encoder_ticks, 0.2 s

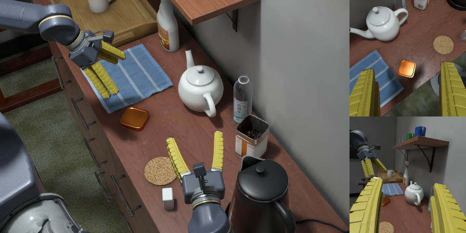R joints 32 55 -63 134 -49 -14 -71, 466 -69 271, 52 85 11, 85 -52 -2, 90. L joints 58 74 -66 134 -129 68 -1, 480 287 205, 40 -39 -83, -69 -72 1, 110. Camera -14 -690 1279, 37 53 -76, 77 -63 -7
2412,2674,1326,3571,1486,1892,1235,90,2710,2885,1293,3570,580,2826,2033,110

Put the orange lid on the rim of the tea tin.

2364,2563,1324,3517,1455,1795,1191,90,2647,2890,1277,3520,626,2689,1960,110
